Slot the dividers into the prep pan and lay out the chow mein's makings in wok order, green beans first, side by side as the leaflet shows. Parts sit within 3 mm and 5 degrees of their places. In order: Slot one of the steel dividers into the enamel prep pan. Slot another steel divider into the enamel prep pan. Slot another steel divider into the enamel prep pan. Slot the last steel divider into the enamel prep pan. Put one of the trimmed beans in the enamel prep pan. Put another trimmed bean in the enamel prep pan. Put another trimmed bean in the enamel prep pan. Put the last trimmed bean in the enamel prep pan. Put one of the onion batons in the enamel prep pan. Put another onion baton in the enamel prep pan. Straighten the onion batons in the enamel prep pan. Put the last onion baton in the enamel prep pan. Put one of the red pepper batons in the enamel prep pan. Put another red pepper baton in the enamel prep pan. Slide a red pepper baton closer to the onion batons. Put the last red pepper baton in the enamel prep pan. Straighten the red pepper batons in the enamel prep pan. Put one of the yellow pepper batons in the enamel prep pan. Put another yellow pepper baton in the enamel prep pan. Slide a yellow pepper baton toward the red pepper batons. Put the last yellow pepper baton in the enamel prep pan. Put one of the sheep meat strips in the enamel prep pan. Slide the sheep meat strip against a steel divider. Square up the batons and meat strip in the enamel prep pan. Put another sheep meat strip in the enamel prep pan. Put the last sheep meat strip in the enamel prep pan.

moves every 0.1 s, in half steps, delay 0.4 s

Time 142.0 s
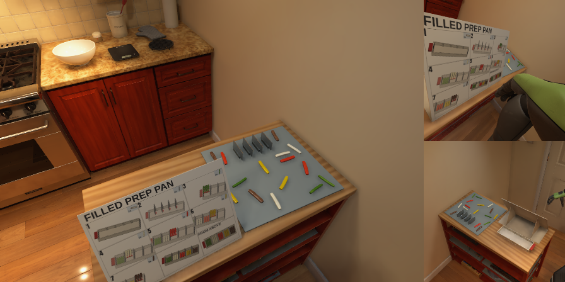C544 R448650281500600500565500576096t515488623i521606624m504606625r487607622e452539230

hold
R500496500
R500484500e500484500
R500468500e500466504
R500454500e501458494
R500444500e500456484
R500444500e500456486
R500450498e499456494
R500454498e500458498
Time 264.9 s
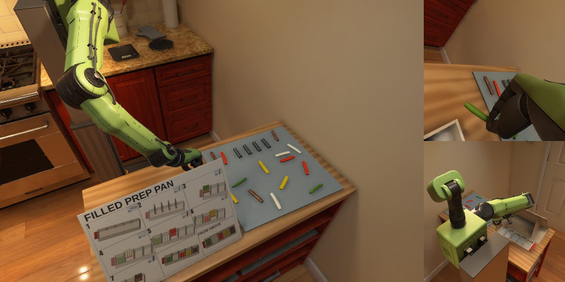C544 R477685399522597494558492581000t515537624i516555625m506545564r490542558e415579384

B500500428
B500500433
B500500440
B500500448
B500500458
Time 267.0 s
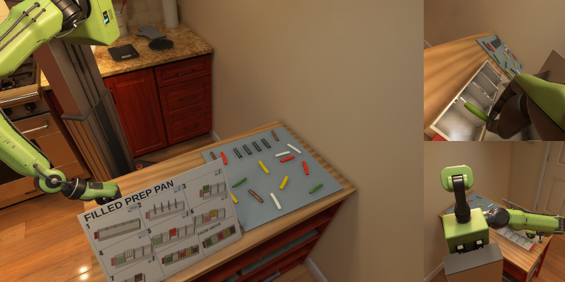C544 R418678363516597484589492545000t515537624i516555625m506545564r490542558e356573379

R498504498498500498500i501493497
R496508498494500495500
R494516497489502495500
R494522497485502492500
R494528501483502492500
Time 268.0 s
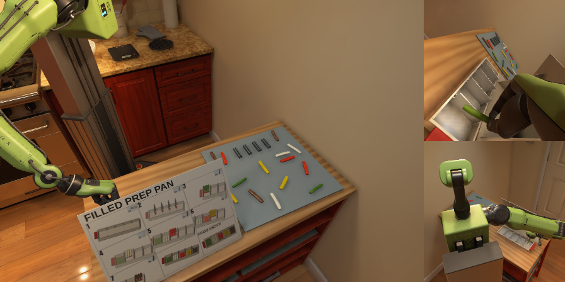C544 R416682363523593470589492544000t514538624i517554625m506545564r490542558e349579386

R500508502
hold
hold
Rt502507498i501494499
R500500502
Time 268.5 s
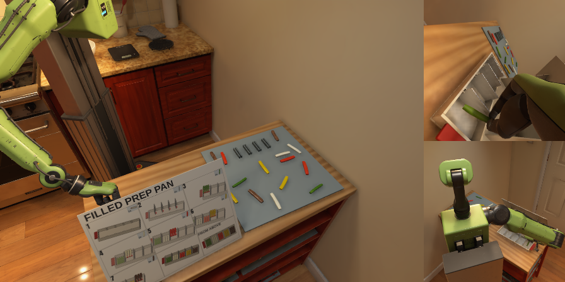C544 R416687364525589463590493544000t514538624i517554625m506545564r490542558e346586391

R500510502e500512502
R500526500e500528502
R502540498e500540500
R502542498e500542500
R502534500e500534500
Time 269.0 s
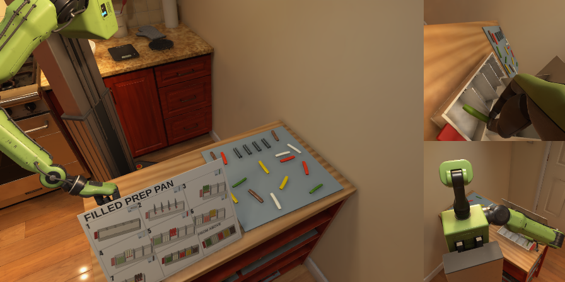C544 R416687364525589463590493544000t515539624i517555626m506545564r490542558e346587391

R500516502
hold
hold
R500500500i501493497
hold
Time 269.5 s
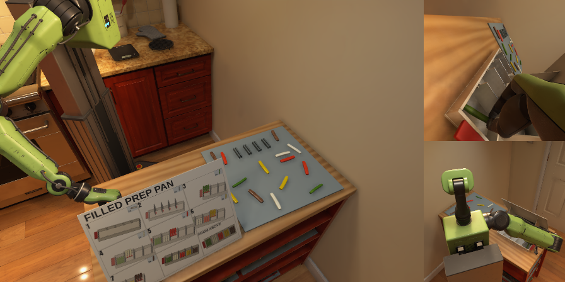C544 R416696364525589463590493544000t515539624i517554626m506545564r490542558e346596391

Rt501505499i500494498
R500500500500500500500t500502500i500498500
Rt500499500i500501501
Rt500493500i500509500m500500502r500499502
Rt500494500i499508500r500499505
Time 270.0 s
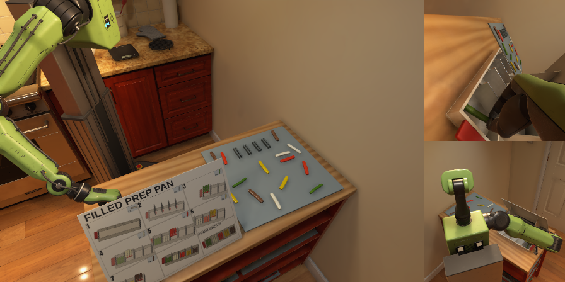C544 R416696364525589463590493544000t515539624i517554625m506545564r490542558e346596391

Ri499506500m500499507r500499506
Ri499502500r500499505
Rm500500504r500500504
Rt500499501m500500502r500500502
Rm500500502
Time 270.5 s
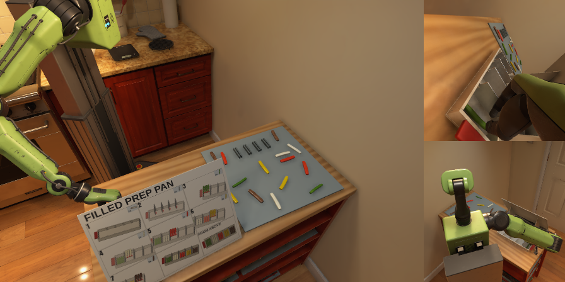C544 R416696364525589463590493544003t515534624i516560626m507544567r490541562e346596391

hold
Rt500498500i500502500m500500502r500500501
R500492500502498502500t500489500i499511500
R500480498508496503500t500488500i499512500
R500468496513494506500
R500462496517494508500i500506500
R502456496523494513500i500502500
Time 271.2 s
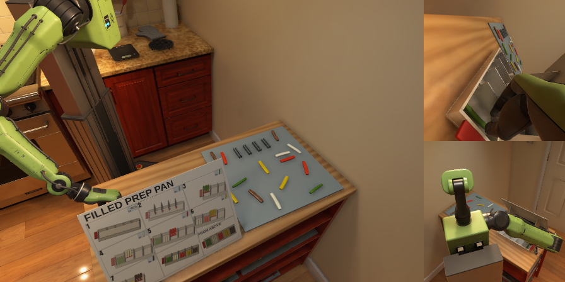C544 R416696364525589463590493544005t515532625i516561625m507544573r490540566e346595390

R502452498528494515500
R504458500528498519500
R506468501521506525500
R508478503515512528500
R508488503511518529500
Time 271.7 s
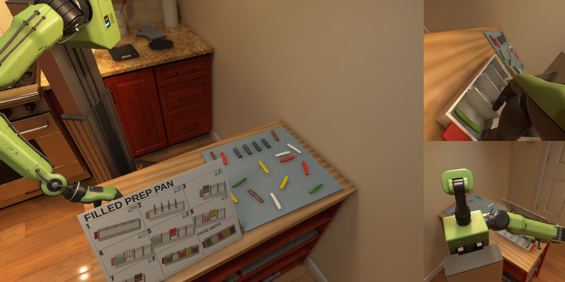C544 R416687364519596479588493548023t515521625i515573625m507544574r490540566e354580380

R508494503509524525500
R508496505510528517500
R508504503499526510500
R510512503483522506500
R510514503473518503500
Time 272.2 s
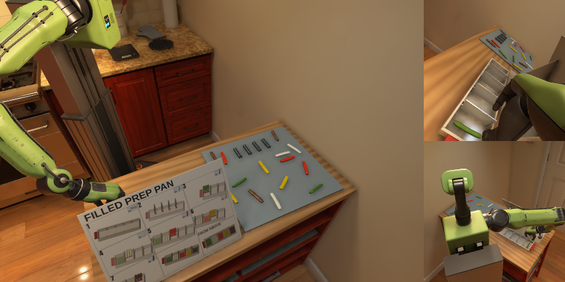C544 R417680365494600496592507538023t515521625i515573625m507544574r490540566e369567373

R508510505472514503500
R503504506471512505500
R501496506469514507500
R497490506469514507500
R495486506471514507500
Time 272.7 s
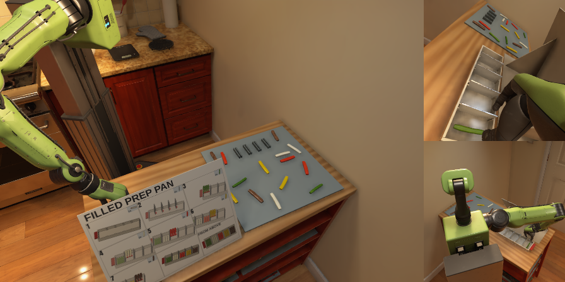C544 R419683365485598487597517516023t515521625i515573625m507544574r490540566e370567373

R493482505479520504500
R495482506488528501500
R496486502494532495500
R498492502499532490500
R498494502503532488500
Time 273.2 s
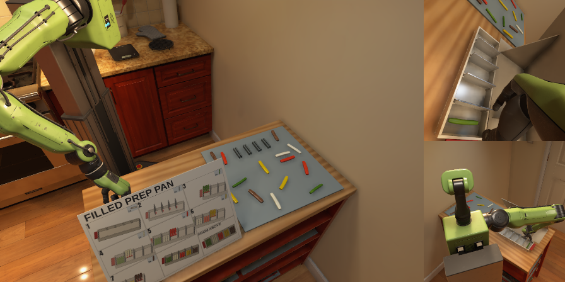C544 R418680366476590464597524497023t515521625i515573625m507544574r490540566e369567373

R498494502504534486500
R500492502504534486500
R498492502503534488500
R498492500501532488500
R498494500502532484500
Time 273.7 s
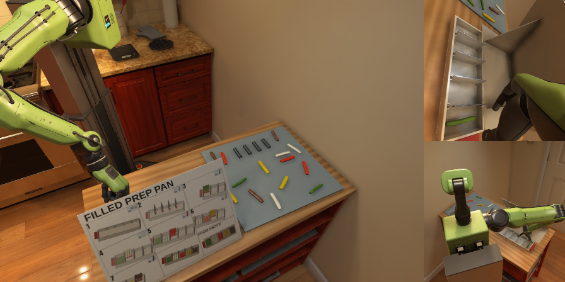C544 R417677367473591470593517467023t515521625i515573625m507544574r490540566e369567373

R496496502502532484500
R494496503502532484500
R496496502502532484500
R498496502500532484500
R498496502500530484500
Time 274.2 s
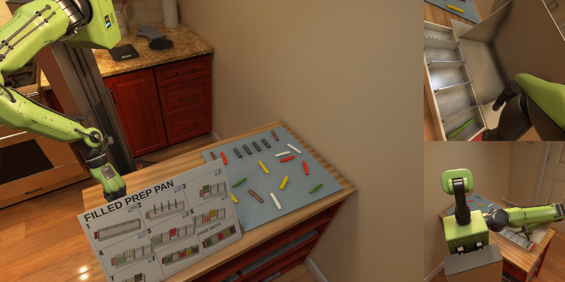C544 R417676367477596481579507439023t515521625i515573625m507544574r490540566e367568373

R496496502502528486500
R496496500501524488500
R498496500499520490500
R500498502499514494500
R498498502500510496500
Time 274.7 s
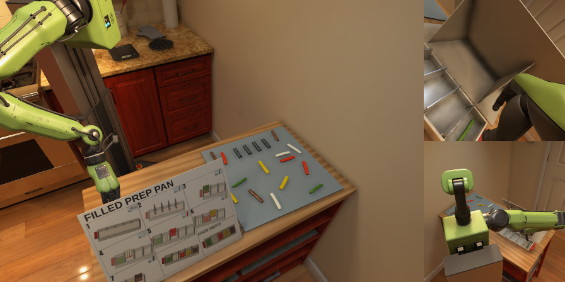C544 R416675368487598488558497419023t515521625i515573625m507544574r490540566e361573376

R498498500500506496500
hold
hold
hold
R500500502
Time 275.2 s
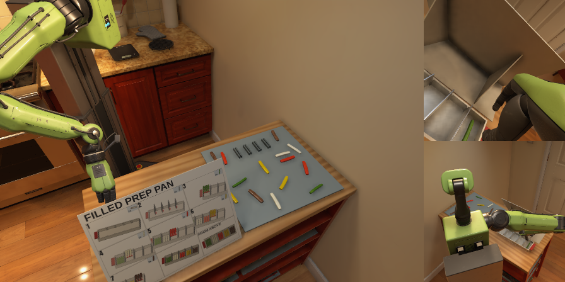C544 R415674368493599489545494411023t515521625i515573625m507544574r490540566e358575377

R500508502e498510502
R500522500e500524500
R502538500e496540502
R502542500e500544500
R500536500e506532497
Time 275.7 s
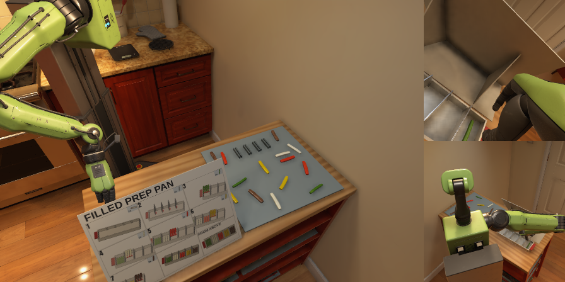C544 R415675368493599489544494411023t515521625i515573625m507544574r490540566e358576377

R500522502e504518496
Re502506500
hold
hold
hold
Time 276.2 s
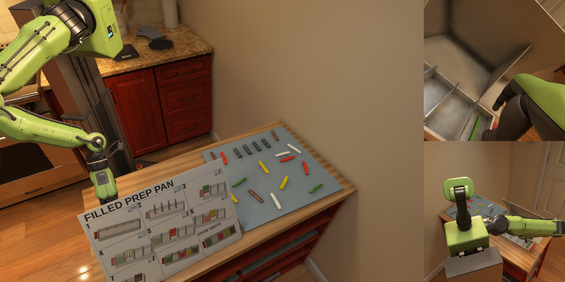C544 R416684368493599489544493411023t515521625i515573625m507544574r490540566e358586377

R493508493500500502500
R487520487500500504500
R482534482504500502500
R480546482506500501500
R487552487508500499500
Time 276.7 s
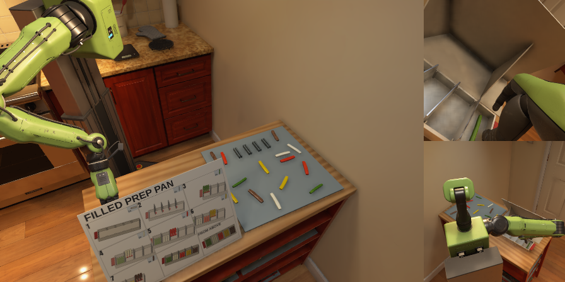C544 R415685368493599489545494411023t515521625i515573625m507544574r490540566e358586377

R495550493509500495500
R500538498507502495500
R500526500504502496500
R502514500502500496500
R502504500
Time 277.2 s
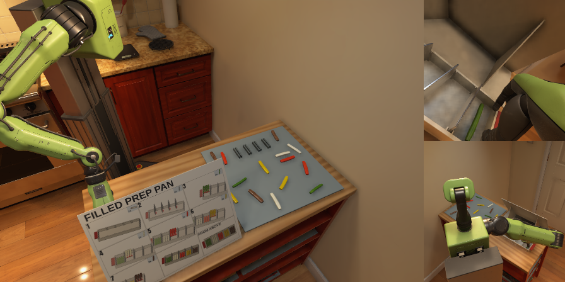C544 R411696364492600494544498410023t515521625i515573625m507544574r490540566e350596384

R500500500500500500500
hold
hold
R504498502500500498500
R508498503
R509500505502500496500
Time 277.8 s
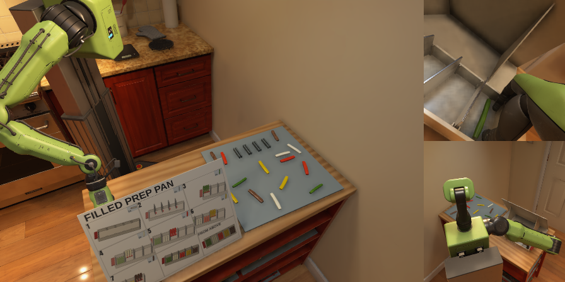C544 R411701364495600498544500410023t515521625i515573625m507544574r490540566e347604389

R511500507503502494500
R511498505
R511498505502500496500
R511500505502500496500
R511500505502502496500
R509498505502502496500
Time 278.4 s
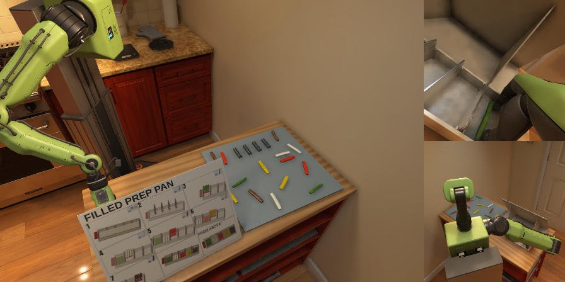C544 R413701365498600499543500410023t515521625i515573625m507544574r490540566e347605390

R508498505
R506500503500500498500
R506500503
hold
hold
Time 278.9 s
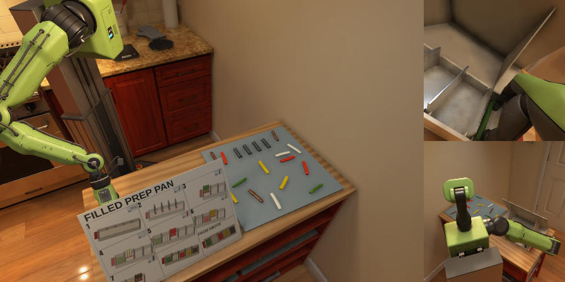C544 R416701367502600501542500409023t515521625i515573625m507544574r490540566e347606390

hold
R500488498t500503500i500498500
R500474498496500502500t501515497i502487498m500500499r500500498
R500460500493500505500t500504500i500497500m499500500r500499500
R500446500489500507500t500509498i501492498m500500499r500500499
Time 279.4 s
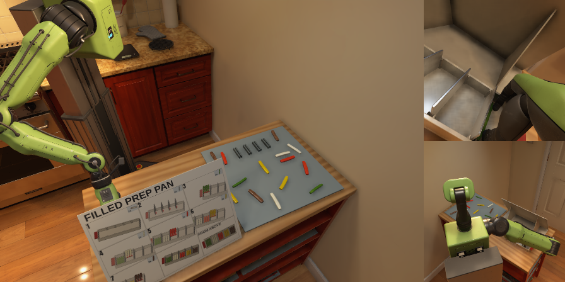C544 R417701367502600501542500409023t515521625i515573625m507544574r490540566e347606391

R506432503485502508500t499495501i499503501m500500501r500500501
R514430504481502506500
R528450501484504502500
R542476499488504501500
R546492501494504499500
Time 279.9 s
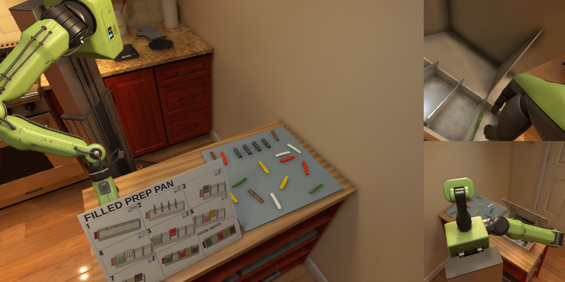C544 R418688367498600493542494409009t515530623i516565624m506544573r490540566e354592381

R544498503498504500500
R540500504
R536502504500502502500
R528500505
R517500506500500502500
